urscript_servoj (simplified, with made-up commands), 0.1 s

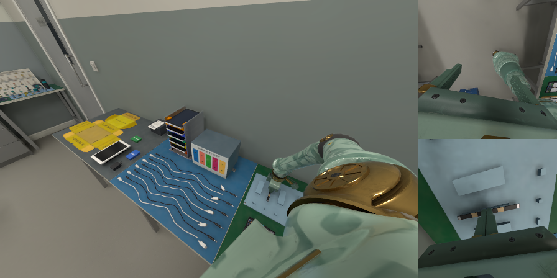R joints 31 72 -95 62 119 -33 -32, 210 -611 926, 0 0 -100, -32 95 0, 0. L joints 76 89 -74 128 128 -112 75, 299 398 1288, 0 0 -100, 0 -100 0, 110. Torso joints 606. Base. Camera 81 -53 1656, 62 -48 -62, -62 -79 0
right: servoj([0.5486, 1.2637, -1.6497, 1.0829, 2.0807, -0.5822, -0.5633])
right: rq_move(255)
left: servoj([1.3234, 1.5609, -1.2845, 2.2256, 2.2280, -1.9496, 1.3008])
left: rq_move(0)
set_torso([0.606])
set_base([0.000, 0.000, 0.0000])

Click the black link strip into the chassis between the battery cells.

right: servoj([0.5502, 1.2664, -1.6500, 1.0868, 2.0781, -0.5830, -0.5602])
